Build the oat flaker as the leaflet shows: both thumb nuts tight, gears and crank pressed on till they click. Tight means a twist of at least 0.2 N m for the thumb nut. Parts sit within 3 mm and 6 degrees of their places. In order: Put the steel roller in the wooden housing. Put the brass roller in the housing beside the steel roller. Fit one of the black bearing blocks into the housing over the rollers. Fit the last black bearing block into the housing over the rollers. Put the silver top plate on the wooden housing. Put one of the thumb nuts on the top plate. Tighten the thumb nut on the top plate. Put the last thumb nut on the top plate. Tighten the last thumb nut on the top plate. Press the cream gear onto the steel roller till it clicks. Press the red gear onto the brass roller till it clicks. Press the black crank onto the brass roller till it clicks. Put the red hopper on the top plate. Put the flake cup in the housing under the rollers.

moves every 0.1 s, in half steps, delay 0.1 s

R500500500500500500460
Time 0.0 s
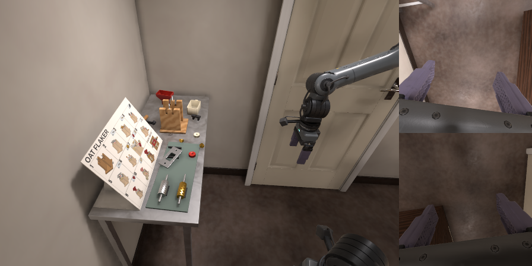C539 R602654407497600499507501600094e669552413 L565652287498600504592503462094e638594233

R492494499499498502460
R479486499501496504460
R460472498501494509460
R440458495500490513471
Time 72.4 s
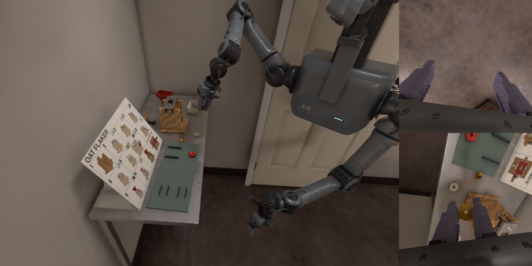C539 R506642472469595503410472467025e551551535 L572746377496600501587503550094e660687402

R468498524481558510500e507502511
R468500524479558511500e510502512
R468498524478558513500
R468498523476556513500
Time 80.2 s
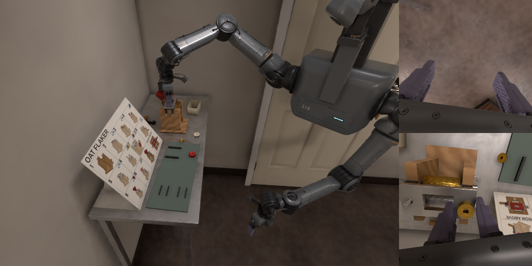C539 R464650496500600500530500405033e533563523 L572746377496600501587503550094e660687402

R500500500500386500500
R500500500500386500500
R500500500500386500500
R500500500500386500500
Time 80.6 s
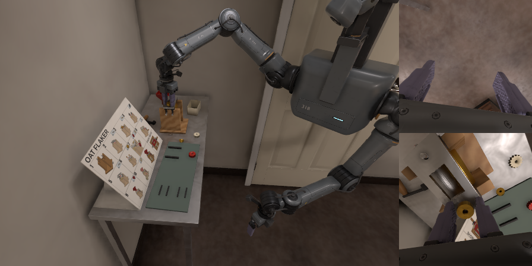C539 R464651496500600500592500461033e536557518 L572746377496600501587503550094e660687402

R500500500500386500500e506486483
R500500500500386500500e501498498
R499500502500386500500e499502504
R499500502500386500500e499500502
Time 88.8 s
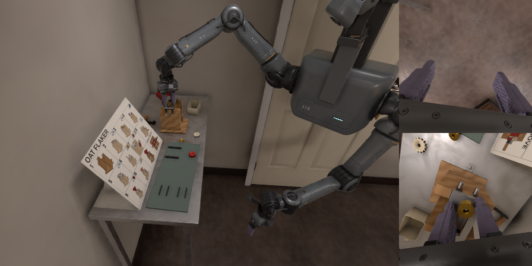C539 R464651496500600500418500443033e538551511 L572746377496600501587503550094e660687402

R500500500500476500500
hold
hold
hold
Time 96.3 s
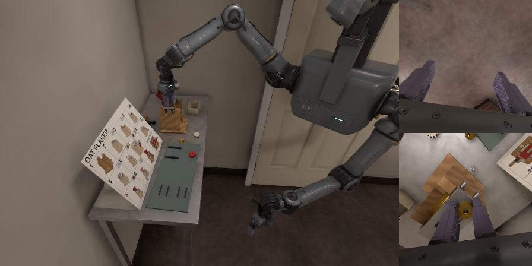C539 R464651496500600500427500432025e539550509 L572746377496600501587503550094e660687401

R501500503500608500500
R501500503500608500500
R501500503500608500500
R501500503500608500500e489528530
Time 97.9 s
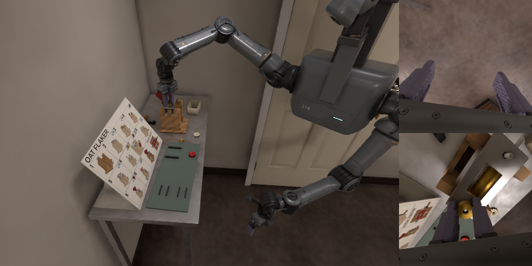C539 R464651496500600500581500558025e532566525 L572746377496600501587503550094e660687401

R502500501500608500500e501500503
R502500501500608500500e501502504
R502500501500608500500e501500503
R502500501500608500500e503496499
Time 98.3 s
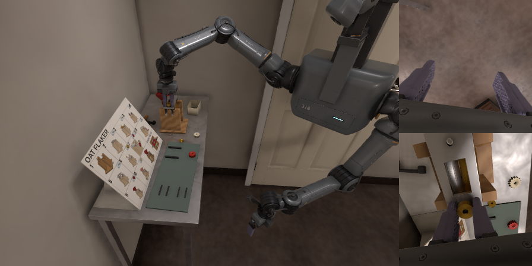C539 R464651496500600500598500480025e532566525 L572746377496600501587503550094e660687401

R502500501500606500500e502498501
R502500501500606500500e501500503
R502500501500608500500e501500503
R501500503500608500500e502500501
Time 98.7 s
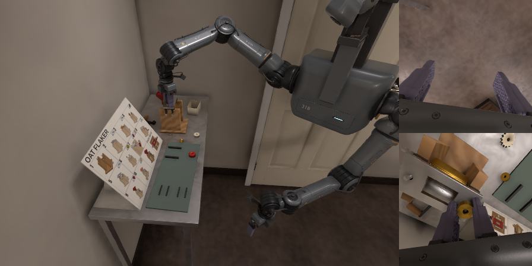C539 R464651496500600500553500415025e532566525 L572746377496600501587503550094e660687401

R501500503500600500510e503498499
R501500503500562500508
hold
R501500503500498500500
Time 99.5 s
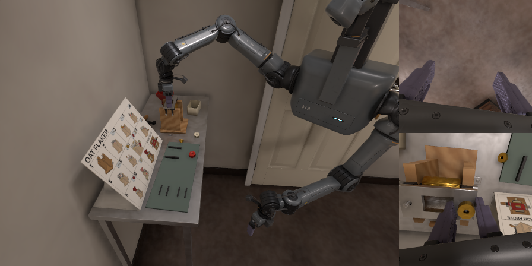C539 R464651496500600500527500404033e533565524 L572746377496600501587503550094e660687402

R500500500500386500500
R500500500500386500500
R500500500500386500500
R500500500500386500500
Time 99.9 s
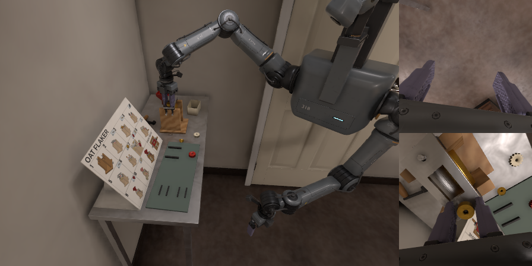C539 R464651496500600500591500458033e535559519 L572746377496600501587503550094e660687402

R500500500500386500500
R500500500500386500500e507484486
R500500500500386500500e504494495
R500500500500386500500e502500501
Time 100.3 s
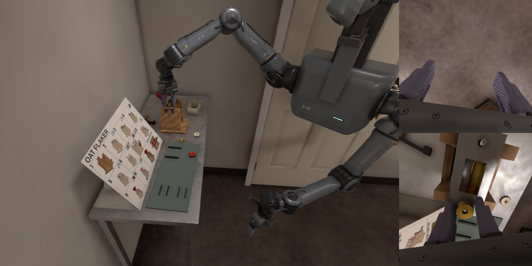C539 R464651496500600500590500543033e537554515 L572746377496600501587503550094e660687401

R500500500500386500500e501500503
R500498500500386500500e501500504
R500500500500386500500e499502504
R500500500500386500500e499502502
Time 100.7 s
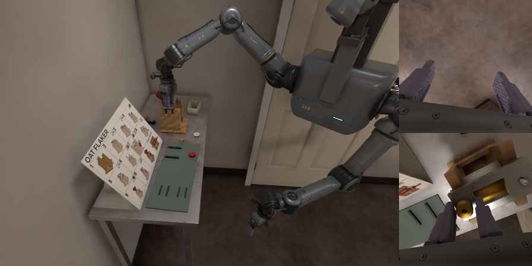C539 R464651496500600500525500597033e537554515 L572746377496600501587503550094e660687402

R500500500500386500500e500500500
R500500500500384500500e501500498
R500500500500384500500e501498498
R500500500500386500500e501498498
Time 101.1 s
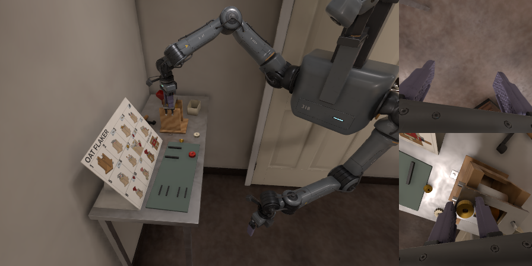C539 R464652496500600500442500581033e537554515 L572746377496600501587503550094e660687402

R500500500500386500500e501498498
R500500500500386500500e499500497
R500500500500386500500e498500499
R500500500500386500500e498502499
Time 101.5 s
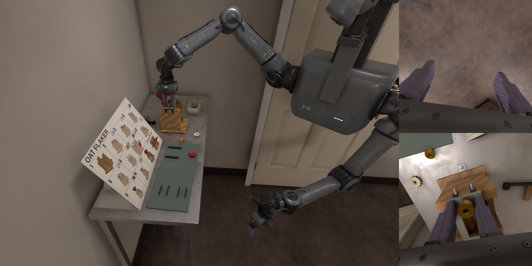C539 R464651496500600500400500508033e537554515 L572746377496600501587503550094e660687402

R500500500500386500500
R500498500500386500500e506486479
R500498500500394500479
R500500500500434500500
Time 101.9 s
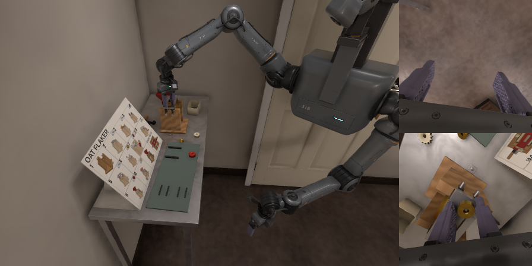C539 R464651496500600500429500429033e538552512 L572746377496600501587503550094e660687402

R500500500500476500500
hold
hold
hold
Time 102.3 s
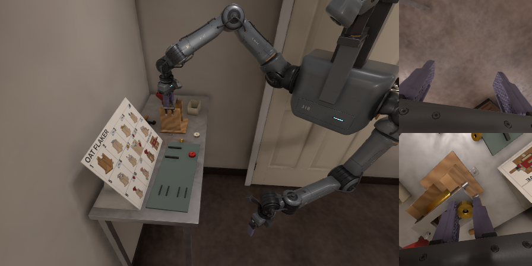C539 R464651496500600500445499417024e538551510 L572746377496600501587503550094e660687402

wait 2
R501500503500546500500
R501500503500590500500
R501500503500608500500
R501500503500610500500
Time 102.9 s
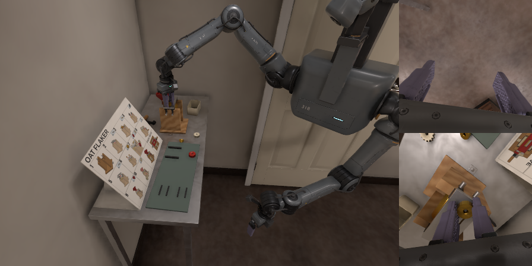C539 R464651496500600500420499440024e538552512 L572746377496600501587503550094e660687402

R501500503500610500500
R501502503500610500500e487528529
R501502503500610500500
R501502503500610500500
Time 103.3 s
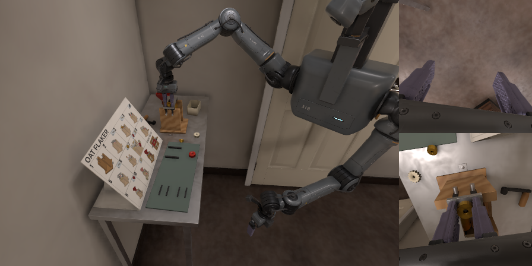C539 R464651496500600500402500518024e536557518 L572746377496600501587503550094e660687402

R501502503500610500500
R501502503498608499500
R501502503498608499500
R501502503500610500500
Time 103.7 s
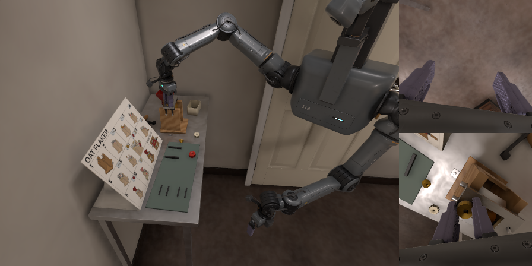C539 R464651496500600500447500585024e533563523 L572746377496600501587503550094e660687402

R501502503500610500500e495514509
R502502501500610500500e500500500
R502502501500608500500e500500500
R502502501500608500500e499502502
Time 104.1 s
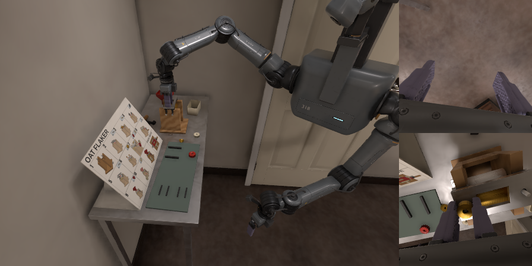C539 R464651496500600500527500596024e532566525 L572746377496600501587503550094e660687402

R501502503500608500500e499502502
R502502501500608500500e501500503
R502502501500610500500e501500503
R502502501500606500500e502500501
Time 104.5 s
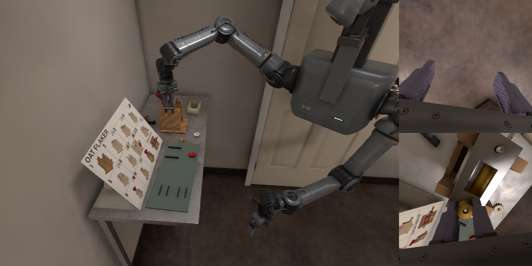C539 R464651496500600500589500545024e532566525 L572746377496600501587503550094e660687401

R502502501500588500500e502500501
R502502501500568500500
R502502501500560500500e502496501
R502502501500560500500
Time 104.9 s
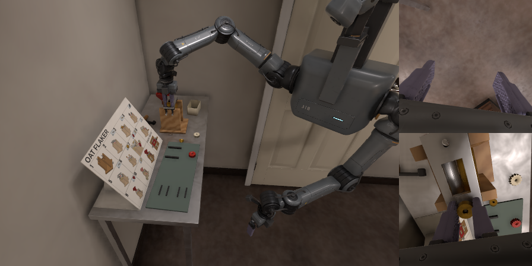C539 R464651496500600500598500479024e532566525 L572746377496600501587503550094e660687402

R502502501500560500500e501504504
R502502501500560500500e502498501
R502502501500560500500
R502502501500562500500e499504504
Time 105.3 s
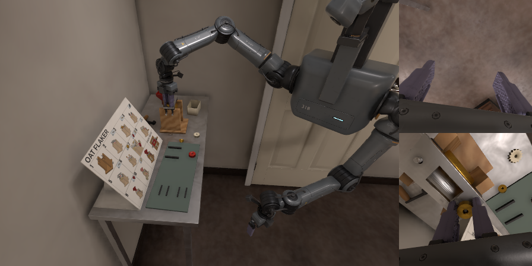C539 R464652496500600500579500439024e532566525 L572746377496600501587503550094e660687401

R500502500500562500500e503498499
R500502500500560500500
R500500500500556500500e499502502
R500500500500546500500e503494497
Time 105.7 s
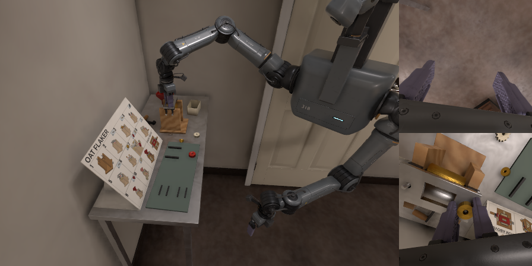C539 R464652496500600500545500411025e532566525 L572746377496600501587503550094e660687401

R499500502500528500500
hold
R497500501500506500500
hold
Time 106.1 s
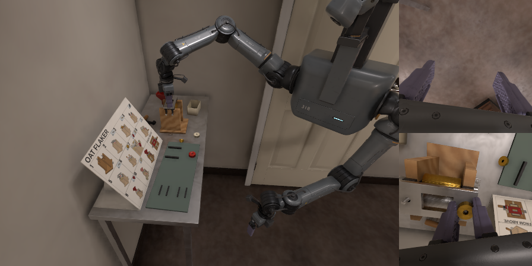C539 R464652496500600500525500403025e532565524 L572746377496600501587503550094e660687402

hold
R499500502499502502513
hold
hold
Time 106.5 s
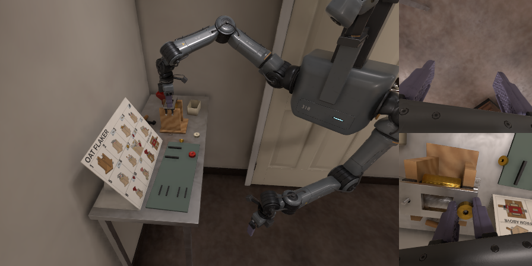C539 R464652496500600500524500403025e532566525 L572746377496600501587503550094e660687402

hold
hold
hold
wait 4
R499500497
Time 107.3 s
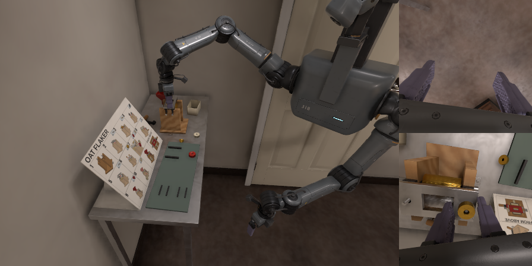C539 R464652496500600500524500403038e533566525 L572746377496600501587503550094e660687402

hold
hold
hold
R500484500
R500470500500494500500
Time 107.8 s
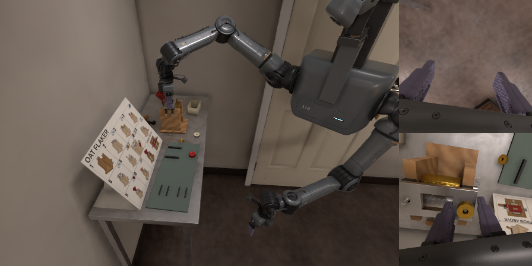C539 R464652496500600500524500403038e532566525 L572746377496600501587503550094e660687402

R498464499500476500500
R500466500500458500500
R500478500502446501500
R500490500502440501500
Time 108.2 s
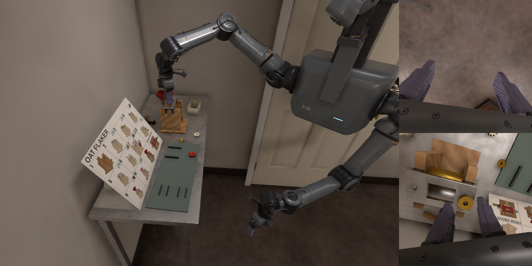C539 R464645496500600499540500408038e534561523 L572746377496600501587503550094e660687402

R500498500501438498500e508480484
R500498500501438498500
R500496500500438500500
R500496500500438500500
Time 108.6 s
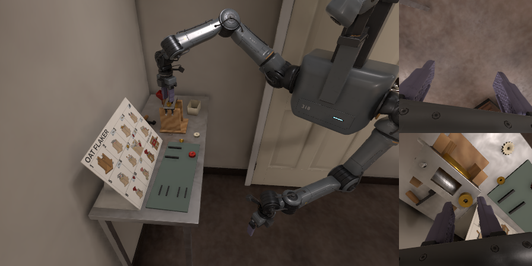C539 R464643496500600500577500436038e536557519 L572746377496600501587503550094e660687401

R500496500500438500500
R500498500500440500500
R500496500500438500500
R500496500500438500500
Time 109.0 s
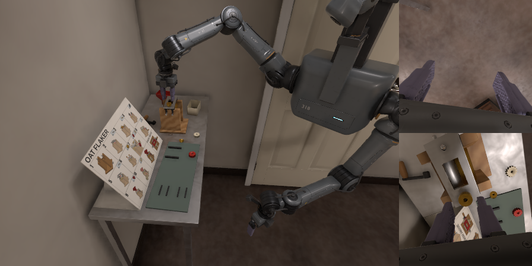C539 R464642496500600500598500479038e537554517 L572746377496600501587503550094e660687401

R500498500500440500500e505494498
R500498500500440500500e501502503
R500496500500438500500
R500496500500438500500e502500501
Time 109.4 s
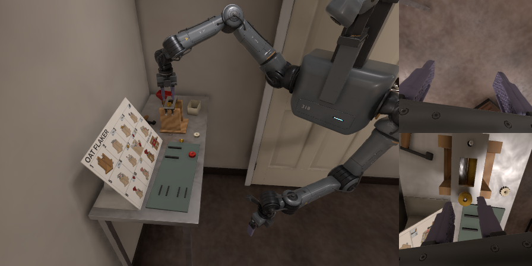C539 R464642496500600500597500526038e538553515 L572746377496600501587503550094e660687401

R500496500500438500500
R500498500500438500500e499500502
R503500497500438500500e500502506
R510506491502444501504e500504511
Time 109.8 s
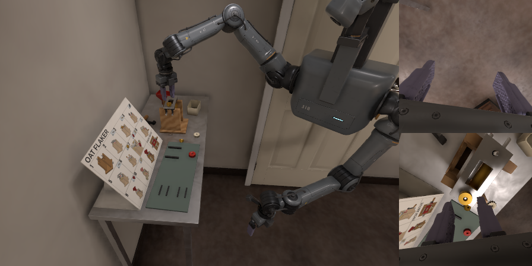C539 R464641496500600500574500567038e539552515 L572746377496600501587503550094e660687402

R533526474509476503500e502502513
R554546456515512505500
R560554452516538508500
R553554453516554508500
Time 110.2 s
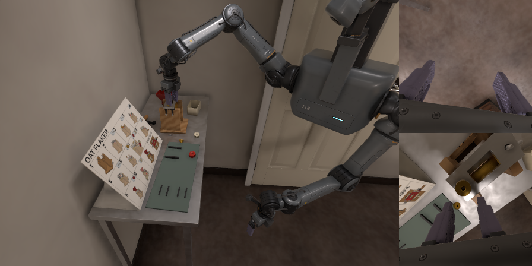C539 R471646490498600506560496580038e539553518 L572746377496600501587503550094e660687401

R541552457514560507500
R530552458514560507500
R519554458514560507500
R509556458514560507500
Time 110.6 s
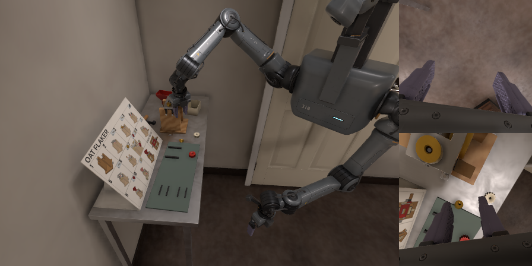C539 R480658481497598520588493547042e534557511 L572746377496600501587503550094e660687401

R498558459514560509500e457552431
R491558461514558509500e459560430
R490556469512552507500
R492552474511542506500
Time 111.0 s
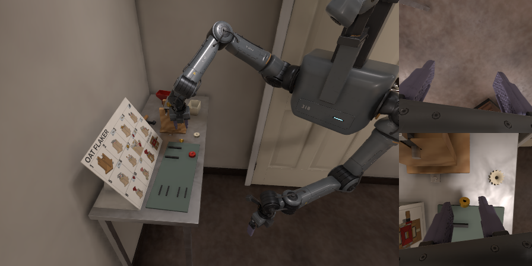C539 R481671472502595531600497503042e525567496 L572746377496600501587503550094e660687401

R497540486507528505500
R499528497502514501500
R499518504500504500500
R499512504
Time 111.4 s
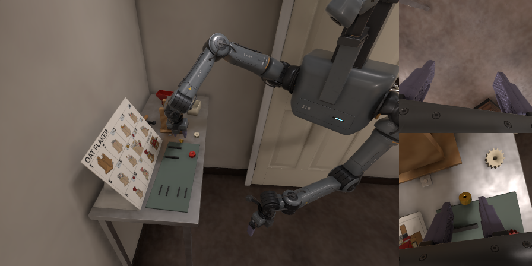C539 R480680468508593535598500480042e521575487 L572746377496600501587503550094e660687401

hold
R502502501
hold
hold
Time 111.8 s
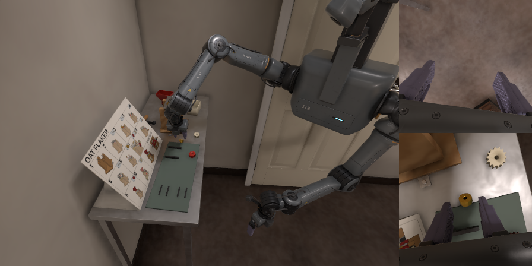C539 R480682469507593535598500480042e521576487 L572746377496600501587503550094e660687401

R499508504498502499500
R499518508
R502530513498502499500
R503538516498502499500
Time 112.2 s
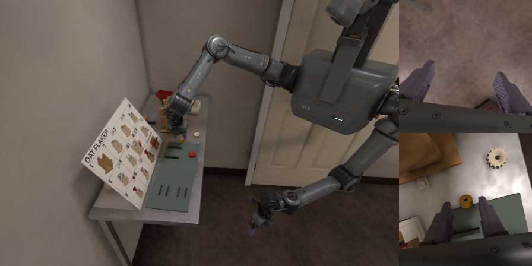C539 R480684470508594534598499479042e521577488 L572746377496600501587503550094e660687402

R503534514
R503524510
hold
hold
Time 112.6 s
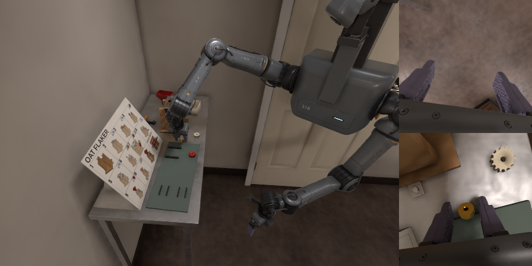C539 R480691472509594534597499478042e519581490 L572746377496600501587503550094e660687402

R500500500
R500500500500500500470
hold
hold
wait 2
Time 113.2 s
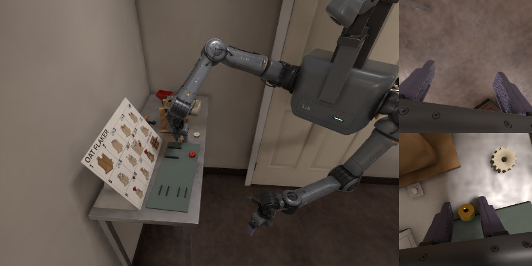C539 R480691473509594534597499478042e519581490 L572746377496600501587503550094e660687402

hold
hold
hold
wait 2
R500486500
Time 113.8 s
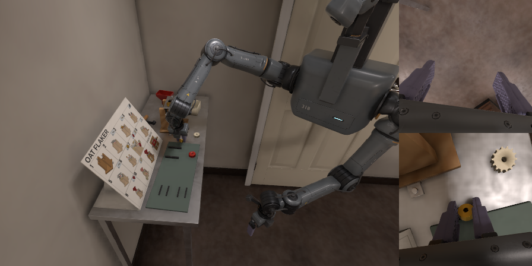C539 R480691473509594534597499478024e519581490 L572746377496600501587503550094e660687402

R497468501500496500500
R487444508497486501500
R476424515495476502500
R467412522490466503500
